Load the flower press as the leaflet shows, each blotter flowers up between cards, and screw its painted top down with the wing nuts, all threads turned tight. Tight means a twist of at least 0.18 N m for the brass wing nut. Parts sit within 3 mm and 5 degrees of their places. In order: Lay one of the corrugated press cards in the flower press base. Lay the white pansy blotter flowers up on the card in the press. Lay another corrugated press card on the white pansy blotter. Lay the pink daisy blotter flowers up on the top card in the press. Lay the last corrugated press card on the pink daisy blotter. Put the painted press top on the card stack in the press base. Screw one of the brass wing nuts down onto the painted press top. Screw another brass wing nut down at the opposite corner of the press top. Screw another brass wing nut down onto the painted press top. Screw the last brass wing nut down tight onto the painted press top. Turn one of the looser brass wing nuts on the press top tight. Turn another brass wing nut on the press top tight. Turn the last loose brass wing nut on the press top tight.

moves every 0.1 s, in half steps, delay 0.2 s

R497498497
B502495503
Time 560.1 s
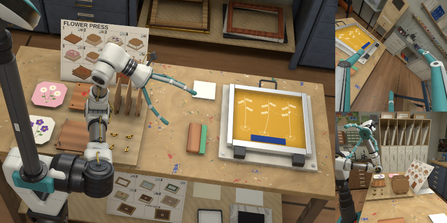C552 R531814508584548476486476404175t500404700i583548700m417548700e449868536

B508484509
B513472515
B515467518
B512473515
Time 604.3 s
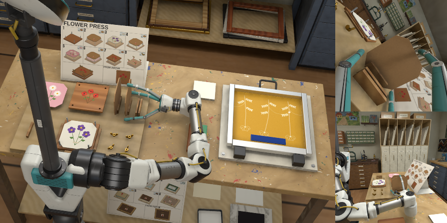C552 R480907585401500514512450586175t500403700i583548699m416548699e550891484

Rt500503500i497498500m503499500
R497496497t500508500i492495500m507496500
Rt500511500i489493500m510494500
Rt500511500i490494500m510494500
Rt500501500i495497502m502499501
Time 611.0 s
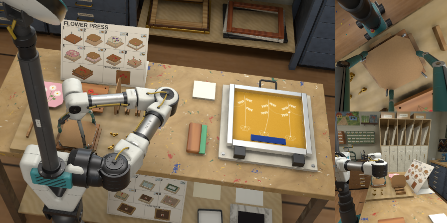C552 R428915540501600499463501593160t500415701i576545699m426544700e518850534

Rt503514503
Rt503514503
Rt502510502i479489504m516493503
R499498499t501503501i493496502m505498501
R499496499t500499500i501500500m499500500
Rt500499500i501500500m499501500
R499492499t500499500i501501500m499501500
R497480497t500498500i502501500m499501500
R496466499t500494500i505503500m496502500
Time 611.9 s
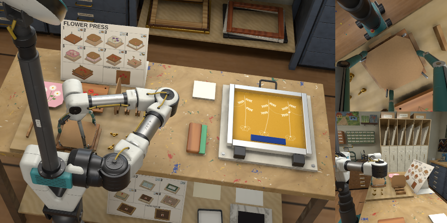C552 R428916540501600499463501593165t500413701i578546699m424545700e518850534

R494450500t500493499m494502500
R493440505t500495499i502500501m495502500
R484440518t500497500
R474450536t500498500
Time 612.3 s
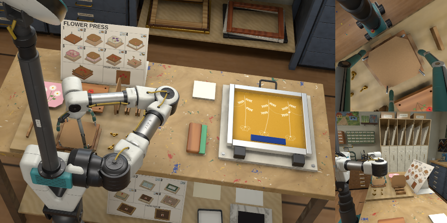C552 R428910540501600499463501593175t500406700i583549699m418548700e518846535

R457468558
R442484580
R432494595
R427498603501500501500
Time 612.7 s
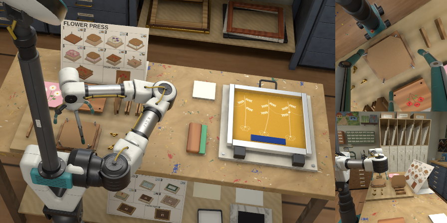C552 R424903545501600499463501593175t500404700i583548700m417548700e514843537

R424498606
R424500606
R423500608
R423500608503498500500e405492517
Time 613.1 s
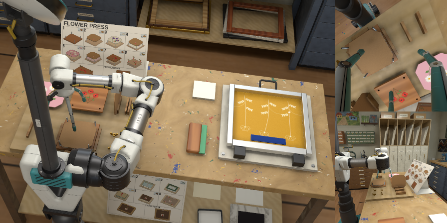C552 R413902562500600498463502593175t500404700i583548700m417548700e501842542

R423502608e397490513
R424504606504498501500
R429520598
R437536586
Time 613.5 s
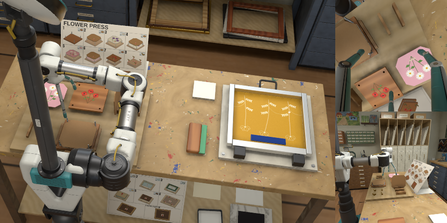C552 R401903580501600498462502593175t500404700i583548700m417548700e484841545

R453550565
R467550546
R482536524
hold
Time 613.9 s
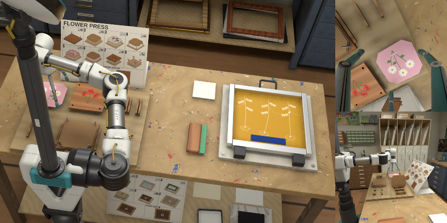C552 R389909596500600499462501592175t500404700i583548700m417548700e465844545

hold
R499500499
hold
hold
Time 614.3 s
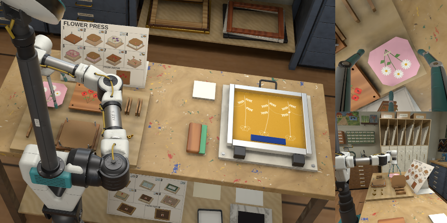C552 R388913598500600500462500592175t500404700i583548700m417548700e463845545

R499498499
R499500499
R499512499
R499524499
R499526499
hold
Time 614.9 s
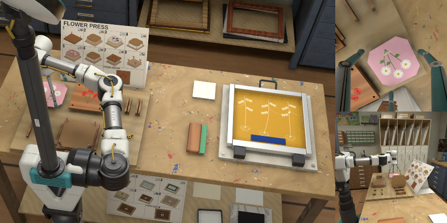C552 R388913599500600500462500592175t500404700i583548700m417548700e463846545

hold
hold
R500500497t500503500i498499500m502498500
Rt500508500i493496500m507496500
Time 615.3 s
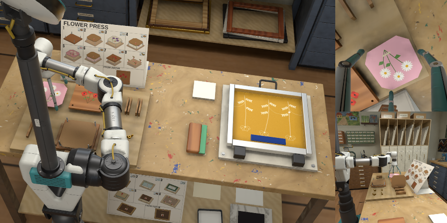C552 R388917599500600500462500592175t500404700i583548700m417548700e463848545

Rt500511500i490494500m509494500
R499498499t500511499i491495499m509495499
Rt500501500i498499501m502499501
Rt500506503i488493504m511494504
Rt500514504i478487506m521488506
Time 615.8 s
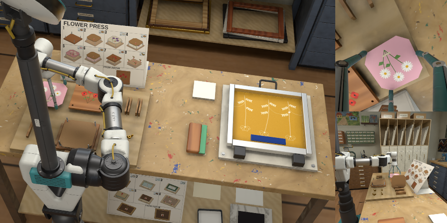C552 R388917599500600500462500592162t500413699i576544699m424544699e463848545

Rt500518504i476486505m524487505
Rt500517503m523489504
Ri476485505
Ri475485505
Rt500515503
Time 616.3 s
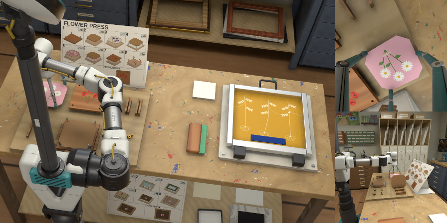C552 R388917599500600500462500592160t500415700i576544700m426543701e463848545

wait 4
R500498497m523490504
hold
hold
hold
R500480497
R500460497
R501440496e503464500
R505432488
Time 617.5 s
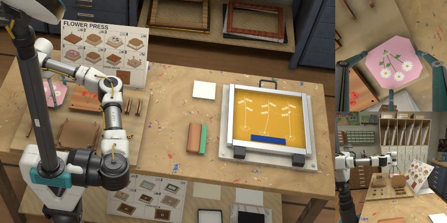C552 R388916599500600500462500592160t500415700i576544700m426543701e464847545

R515436474
R530446457
R549464433
R564482413
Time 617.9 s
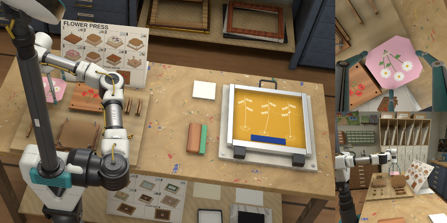C552 R389907597500600500462500592160t500415700i576544700m426543701e465842545

R578494395
R584500388t501515503i474486505m522491504e622508486
R587500385
R587500385
